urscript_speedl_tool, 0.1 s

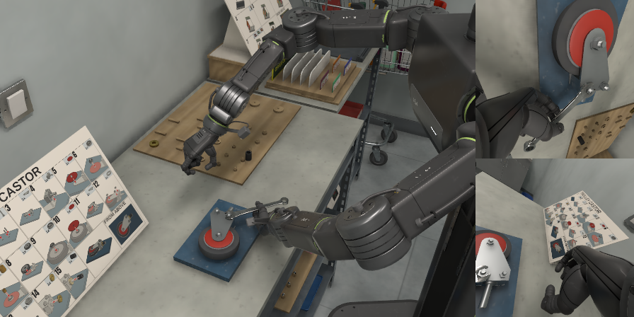R -95 797 983, 0 100 0, -88 0 -48, 15, tips 14 20 91, 14 59 91, 5 36 62, -9 34 56, -18 33 50. L 51 873 936, -29 0 96, 1 -100 0, 7, tips 12 -31 104, 20 -51 106, 6 -51 104, -9 -36 47, -18 -35 43. Base. Camera 938, 0 61 79, 100 0 0

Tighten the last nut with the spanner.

speedl(in_tool([0.000, 0.000, 0.000, 0.00, 0.00, 0.00]), a=5) # right
rq_move(207) # right
set_thumb([0.000, 0.000, 0.000]) # right
set_index([0.000, 0.000, 0.000]) # right
set_middle([0.000, 0.000, 0.000]) # right
set_ring([0.000, 0.000, 0.000]) # right
set_little([0.000, 0.000, 0.000]) # right
speedl(in_tool([0.003, -0.001, 0.025, 0.00, 0.23, 0.00]), a=5) # left
rq_move(233) # left
set_thumb([0.000, 0.000, 0.000]) # left
set_index([0.000, 0.000, 0.000]) # left
set_middle([-0.009, -0.001, -0.005]) # left
set_ring([0.000, 0.000, 0.000]) # left
set_little([0.000, 0.000, 0.000]) # left
set_base([0.000, 0.000, 0.00])
